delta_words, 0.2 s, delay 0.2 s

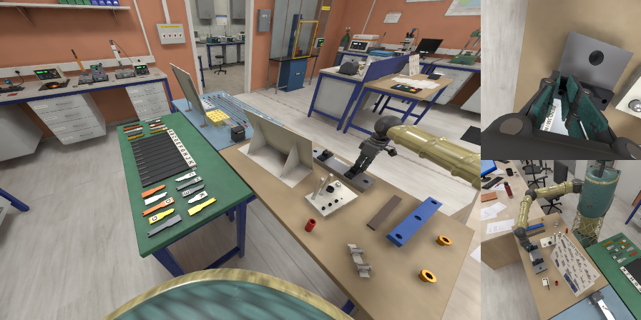R 614 561 597, 0 100 -1, -83 -1 -56, 14. Base. Camera 622, 0 65 76, 100 0 0

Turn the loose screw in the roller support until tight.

R right 9 near 18 tipaway 0 close 1 B500500500
